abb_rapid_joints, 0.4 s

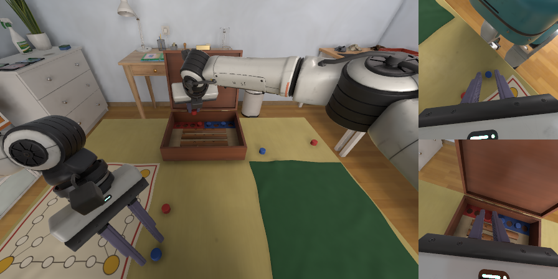R joints 101 0 -102 61 -108 60 59, 686 59 115, 63 12 -77, 19 -98 0, 20. L joints 75 59 -72 137 107 -82 -48, 248 125 54, -24 -35 -91, -82 57 0, 36. Torso joints 216. Base. Head 0 42. Camera 154 0 432, 74 0 -67, 0 -100 0
T_ROB_R: MoveAbsJ [101.1,-0.2,-102.4,61.2,-107.8,60.3,58.8], vmax, fine, tool0;
T_ROB_R: g_MoveTo 20.2;
T_ROB_L: MoveAbsJ [75.2,59.2,-72.0,137.0,107.2,-82.1,-47.8], vmax, fine, tool0;
T_ROB_L: g_MoveTo 35.7;
Set_torso [216.0];
Set_base [0.0,0.0,0.0];
Set_head [0.0,41.9];

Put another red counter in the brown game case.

T_ROB_R: MoveAbsJ [94.8,-10.9,-103.0,44.7,-108.3,55.8,53.2], vmax, fine, tool0;
T_ROB_R: g_MoveTo 0.2;
T_ROB_L: MoveAbsJ [72.7,58.3,-74.0,137.7,103.0,-80.2,-47.1], vmax, fine, tool0;
Set_base [-0.2,0.0,0.0];
